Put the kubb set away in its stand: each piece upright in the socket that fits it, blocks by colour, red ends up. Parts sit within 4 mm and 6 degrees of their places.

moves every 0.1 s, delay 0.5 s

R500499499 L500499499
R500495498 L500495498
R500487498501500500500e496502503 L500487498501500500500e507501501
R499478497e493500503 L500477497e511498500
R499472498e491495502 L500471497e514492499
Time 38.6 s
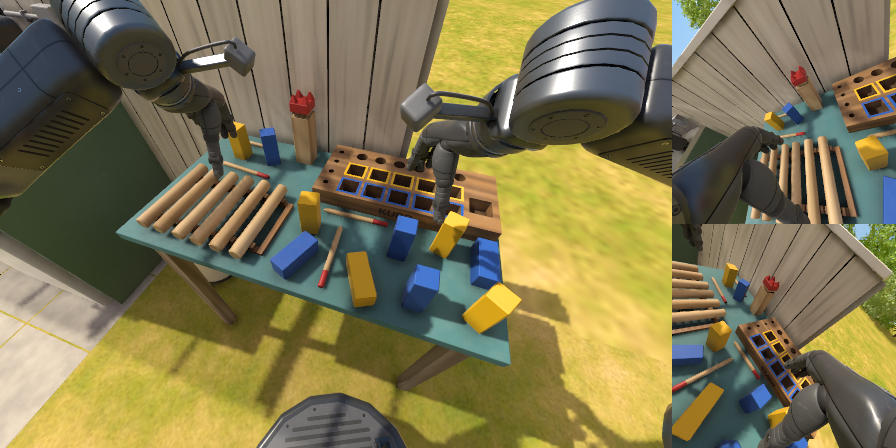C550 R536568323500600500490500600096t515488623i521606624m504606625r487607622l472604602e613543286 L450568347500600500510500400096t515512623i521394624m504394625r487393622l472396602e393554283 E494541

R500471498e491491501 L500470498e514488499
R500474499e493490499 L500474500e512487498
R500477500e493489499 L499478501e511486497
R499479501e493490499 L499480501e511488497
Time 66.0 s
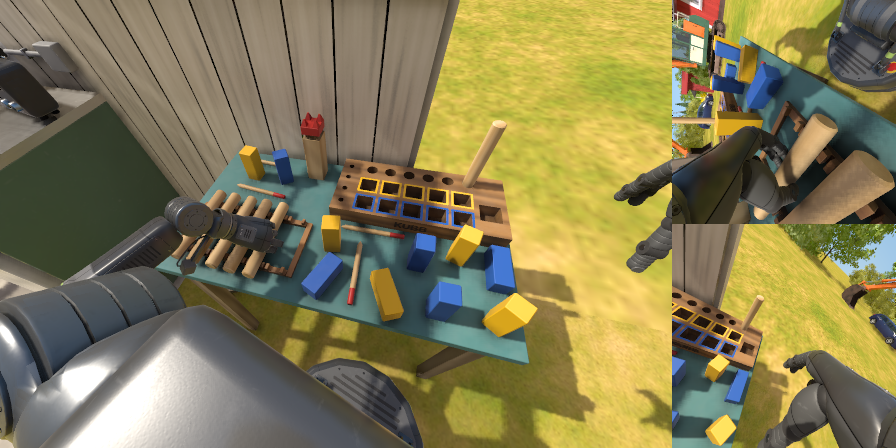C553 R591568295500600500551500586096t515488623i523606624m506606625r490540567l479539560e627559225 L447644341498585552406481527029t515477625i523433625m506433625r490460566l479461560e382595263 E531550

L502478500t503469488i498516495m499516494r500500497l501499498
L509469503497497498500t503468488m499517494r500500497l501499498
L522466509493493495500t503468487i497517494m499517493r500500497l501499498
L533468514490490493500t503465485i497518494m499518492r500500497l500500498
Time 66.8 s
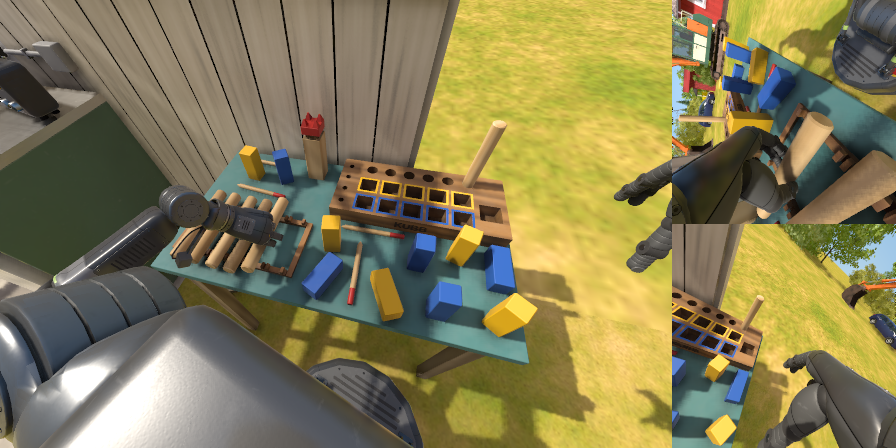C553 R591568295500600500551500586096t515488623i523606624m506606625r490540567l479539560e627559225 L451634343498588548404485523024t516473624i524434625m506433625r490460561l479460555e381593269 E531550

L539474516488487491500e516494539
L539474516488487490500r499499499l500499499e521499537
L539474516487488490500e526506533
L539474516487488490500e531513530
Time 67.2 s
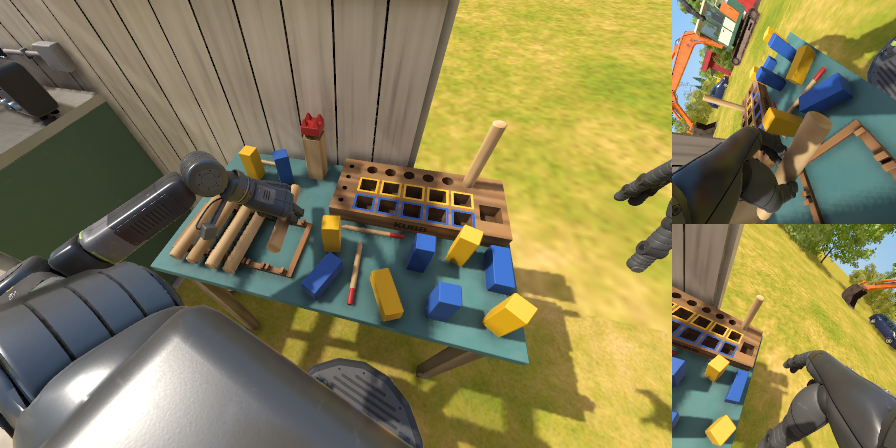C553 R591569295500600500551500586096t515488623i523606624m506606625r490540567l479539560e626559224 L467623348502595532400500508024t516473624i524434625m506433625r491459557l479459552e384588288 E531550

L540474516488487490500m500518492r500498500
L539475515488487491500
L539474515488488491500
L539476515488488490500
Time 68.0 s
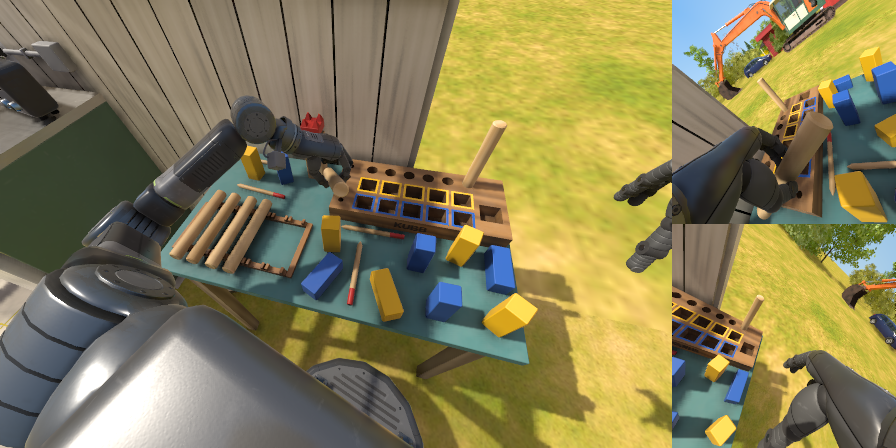C553 R591569295500600500551500586096t515488623i523606624m506606625r490540567l479539560e626559224 L499603360521598500407520468024t516473624i524434625m506433625r490457556l478458551e408593315 E531550

L542495516489487491500
L542498516489487491500
L543501516488487490500
L543502516488487490500
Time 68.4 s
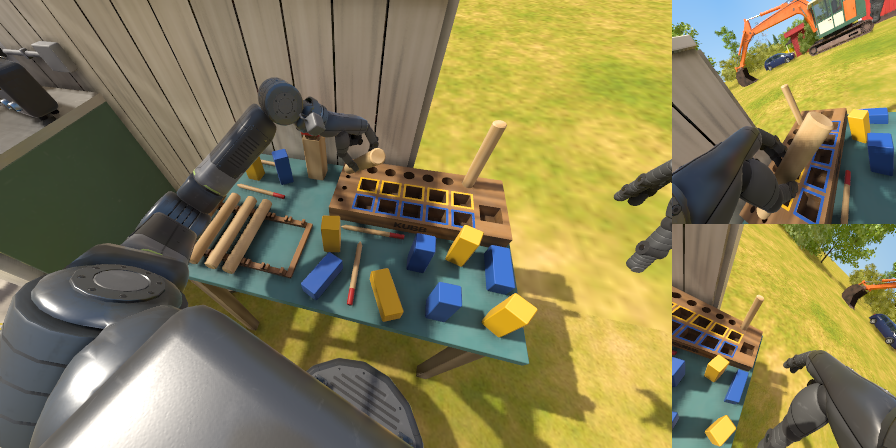C553 R591569295500600500551500586096t515488623i523606624m506606625r490540567l479539560e626559224 L516597367535593487418524448024t516473624i524434625m507433625r490457556l478458551e423596322 E531550

L543503516488487491500
L543503516488487491500
L543503516488487491500
L542503516488487490500
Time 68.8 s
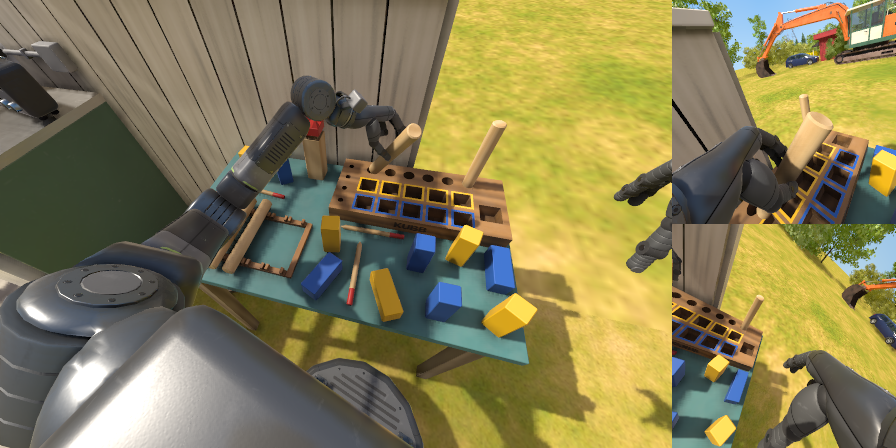C553 R591569295500600500551500586096t515488623i523606624m506606625r490540567l479539560e626559224 L534596373549584479432522430024t516473624i524434625m507433625r490457556l478458551e439599325 E531550

L543503517488487490500
L542503517488487491500
L542503515489487491500e537490498
L536507513490488492500e528489499
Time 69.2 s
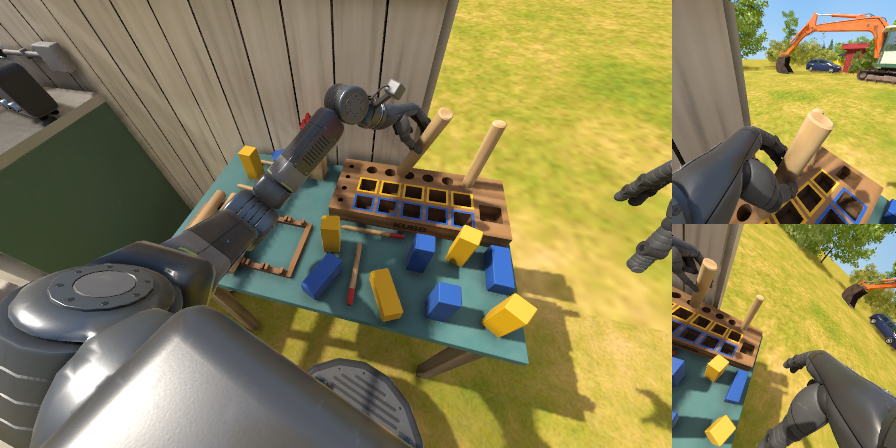C553 R591569295500600500551500586096t515488623i523606624m506606625r490540567l479539560e626559224 L553597380563573475448516416024t516473624i524434625m507433625r490457556l478458551e455600326 E531550

L526512510493491494500
L514512507496494497500
L504507503
L499501501500499499500
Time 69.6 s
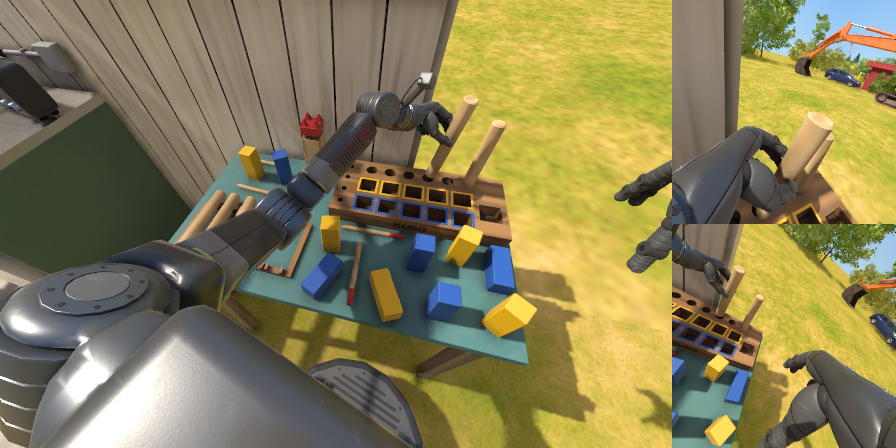C553 R591569295500600500551500586096t515488623i523606624m506606625r490540567l479539560e626559224 L571598386576559475465505406024t516473624i524434625m507433625r490457556l478458551e472598324 E531550

hold
hold
hold
hold
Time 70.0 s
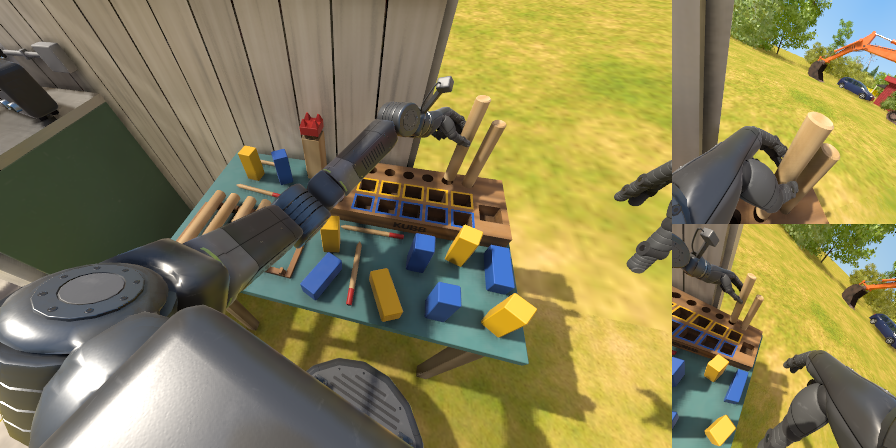C553 R591569295500600500551500586096t515488623i523606624m506606625r490540567l479539560e626559224 L580602390581554478474500404024t516473624i524434625m507433625r490457556l478458551e478596323 E531550

L498498499
L497498499
L497498500
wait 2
L499498499
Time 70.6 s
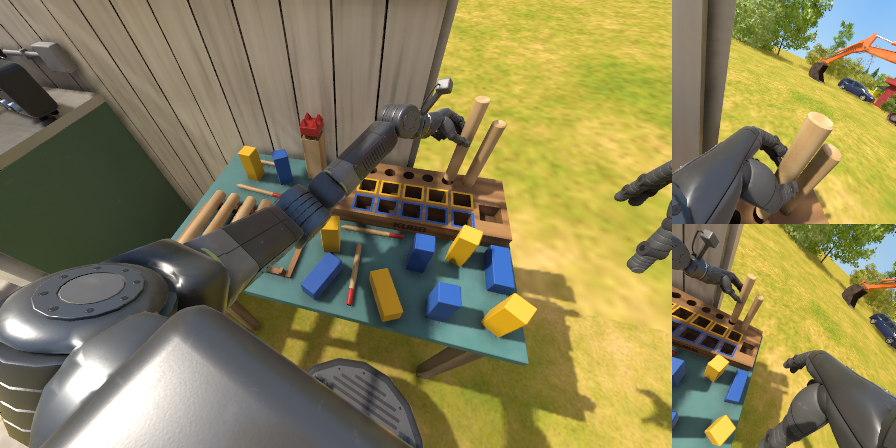C553 R591569295500600500551500586096t515488623i523606624m506606625r490540567l479539560e626559224 L579603390582553478474500403024t516473624i524434625m507433625r490457556l478458551e478596323 E531550

hold
L499500498
L499503496501500500500
L499505497
L499506498
L499506499500500500500
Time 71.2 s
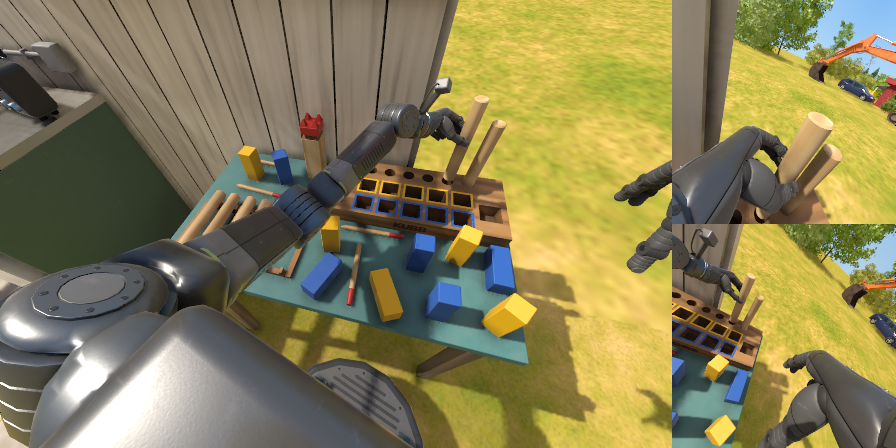C553 R591569295500600500551500586096t515488623i523606624m506606625r490540567l479539560e626559224 L579602390582553478474500403024t516473624i524434625m507433625r490457556l478458551e477596323 E531550

L499506499
L499504499
Lt503466486m499519491
hold
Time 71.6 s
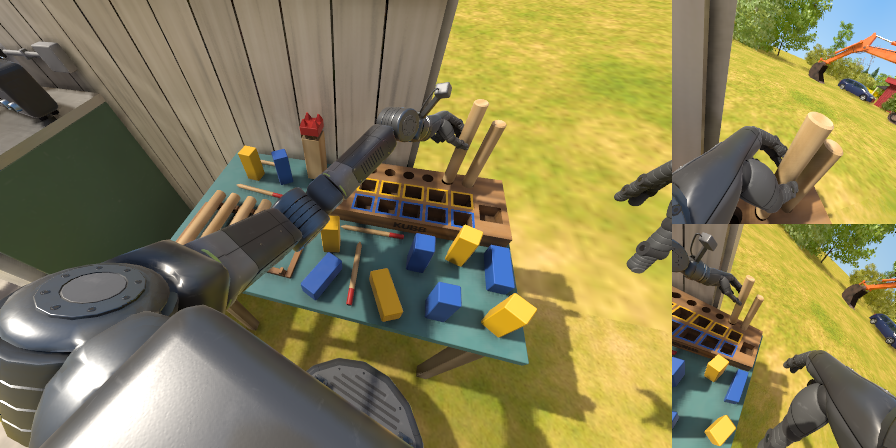C553 R591569295500600500551500586096t515488623i523606624m506606625r490540567l479539560e626559224 L579605389582553478474501403024t516473624i524434625m507433625r490457556l478458551e477597323 E531550

hold
L498502500
L498507500
L499512500
